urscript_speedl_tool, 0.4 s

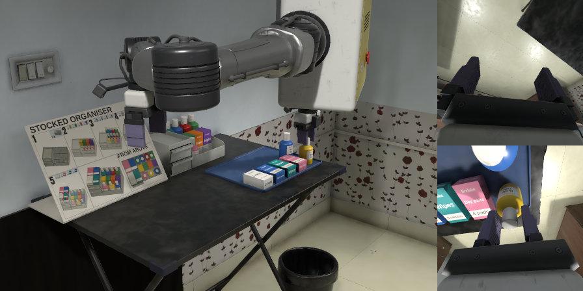R 315 619 1850, 0 100 0, 67 0 75, 37. L -157 358 1111, 0 100 0, 32 0 95, 94. Base. Camera 1467, 0 33 94, 100 1 0

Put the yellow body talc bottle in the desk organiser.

speedl(in_tool([0.000, 0.000, 0.000, 0.00, 0.00, 0.00]), a=5) # right
rq_move(179) # right
speedl(in_tool([0.000, 0.000, 0.000, 0.00, 0.00, 0.00]), a=5) # left
rq_move(0) # left
set_base([0.000, 0.000, 0.000])
